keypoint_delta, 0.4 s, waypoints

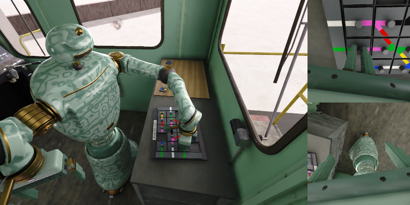R -279 412 123, 0 100 1, -93 1 -37, 110. L 113 626 350, 0 100 -1, 29 1 96, 11. Base. Camera 662, -3 69 72, 100 5 0

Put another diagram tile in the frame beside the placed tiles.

R500500500500500501501500499 L501500499505499520494499482 B500500500
